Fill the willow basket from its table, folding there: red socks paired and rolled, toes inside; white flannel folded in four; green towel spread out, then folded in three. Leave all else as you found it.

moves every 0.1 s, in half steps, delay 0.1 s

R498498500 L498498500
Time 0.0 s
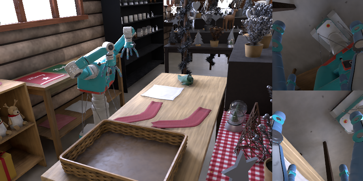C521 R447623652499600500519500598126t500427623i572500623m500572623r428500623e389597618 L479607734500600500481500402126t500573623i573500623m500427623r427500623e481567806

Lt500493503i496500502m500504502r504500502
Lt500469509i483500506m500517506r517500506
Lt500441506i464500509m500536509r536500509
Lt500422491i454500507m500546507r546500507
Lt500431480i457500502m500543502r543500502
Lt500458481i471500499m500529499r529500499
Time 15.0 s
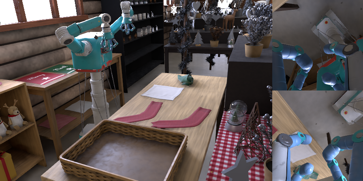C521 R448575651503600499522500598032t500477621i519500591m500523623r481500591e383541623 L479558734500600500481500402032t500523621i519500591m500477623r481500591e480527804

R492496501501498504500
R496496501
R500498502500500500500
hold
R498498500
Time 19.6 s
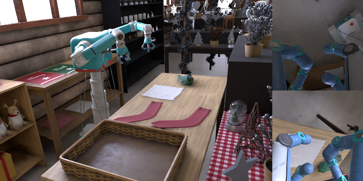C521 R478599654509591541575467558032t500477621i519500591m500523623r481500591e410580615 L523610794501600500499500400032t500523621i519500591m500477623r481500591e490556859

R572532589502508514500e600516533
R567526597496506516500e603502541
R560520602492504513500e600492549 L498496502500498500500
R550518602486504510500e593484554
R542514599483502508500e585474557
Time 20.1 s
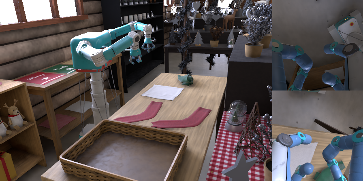C521 R496607680498593536581481555032t500477621i519500591m500523623r481500591e438580627 L523611794500600500500500400032t500523621i519500591m500477623r481500591e490556859

R535510592479502505500e578470562
R528508585477502503500e566468560 L498496500
R522506574478502499500e555466556
R517504563476504497500e547466555
R515500553478504497500e541464554
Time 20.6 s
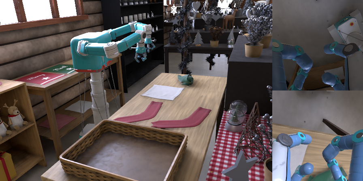C521 R504610702496599515583495555032t500477621i519500591m500523623r481500591e455571644 L523610794500600500500500400032t500523621i519500591m500477623r481500591e490556859

R510500544480502495500e534470547
R507500533484502496500e523478538
R506500525488502496500e516480531 Le500500500
R504498517490502497500e511484522
R501498508494500497500e505490511
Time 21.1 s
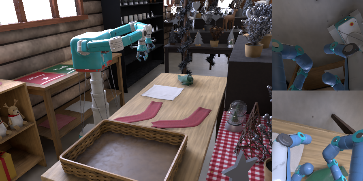C521 R507611710499600501584500554032t500477621i519500591m500523623r481500591e462564654 L523611794500600500499500400032t500523621i519500591m500477623r481500591e490556859

Re502500502
R498496500
hold
hold
hold
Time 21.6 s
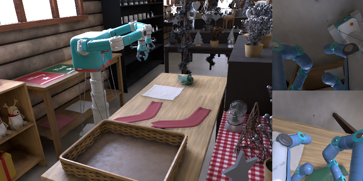C521 R507611710500600500584500554032t500477621i519500591m500523623r481500591e462564654 L523611794500600500500500400032t500523621i519500591m500477623r481500591e490555859

B501500496
B503500491
B504500483
B506499475
B508498470
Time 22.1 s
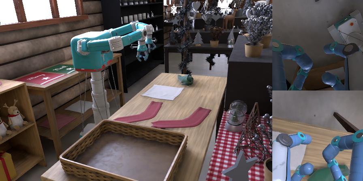C521 R506611706500600500586500551032t500477621i519500591m500523623r481500591e459564651 L526610788500600500495500400032t500523621i519500591m500477623r481500591e496555855

R498498498 L500498498 B510497466
B511496463
L500498498 B513494459
B514493456
B515491458
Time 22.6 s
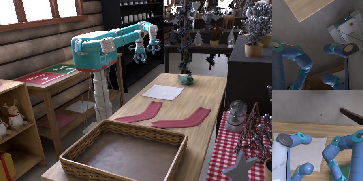C521 R501611686500600500594500534032t500477621i519500591m500523623r481500591e445564642 L536610764500600500477500403032t500523621i519500591m500477623r481500591e519555835

B517489454
L498498498500502500500 B519486452
B519485452
R498498500 B519482450
B521479449
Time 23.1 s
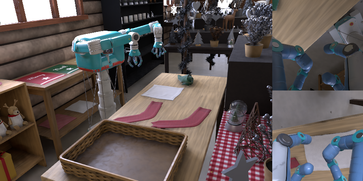C521 R489611661500600500600500508032t500477621i519500591m500523623r481500591e423564632 L543610727500600500452500412032t500523621i519500591m500477623r481500591e545555800

B523477446
R500498498500502500500 B524475442
B526472441
B527470441
B528467439
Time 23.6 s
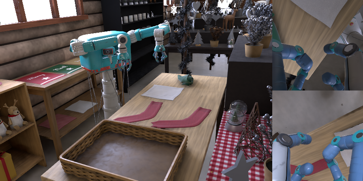C521 R468610636500600500598500478032t500477621i519500591m500523623r481500591e396564629 L539610683500600500428500430032t500523621i519500591m500477623r481500591e562555753

B529465438
R498498500 B529462439
B528460441
B528457442
L498498500 B527455445
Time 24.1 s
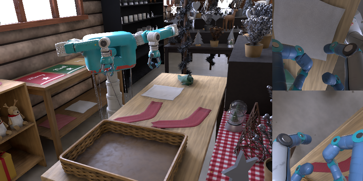C521 R441611616500600500586500449032t500477621i519500591m500523623r481500591e370564631 L523610639500600500410500456032t500523621i519500591m500477623r481500591e566555698

B526453446
B524451448
B523448452
B522446457
R500498500 B520444460
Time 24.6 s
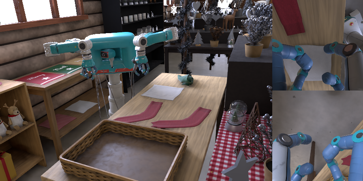C521 R413611605500600500569500428032t500477621i519500591m500523623r481500591e349564639 L498610605500600500402500482032t500523621i519500591m500477623r481500591e556555650

B518442464
B517439469
B515438474
B513436479
B511434485
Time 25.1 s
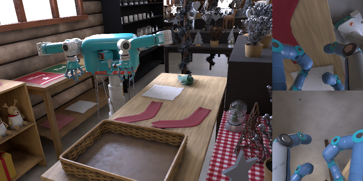C521 R391611601500600500553500416032t500477621i519500591m500523623r481500591e335564647 L474611585500600500400500502032t500523621i519500591m500477623r481500591e540555617

L501496504 B508433491
B506432497
B504430502
R502496502500498500500 L502496502 B501429508
B499429515
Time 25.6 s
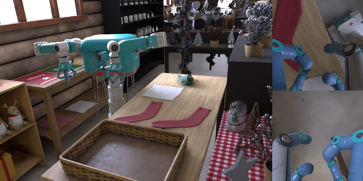C521 R381611600500600500546500411032t500477621i519500591m500523623r481500591e330564651 L463611576500600500401500510032t500523621i519500591m500477623r481500591e531555603

B498428521
L502498502500498500500 B500428527
R502498500 B503429530
L500498500 B507430543
B510430559
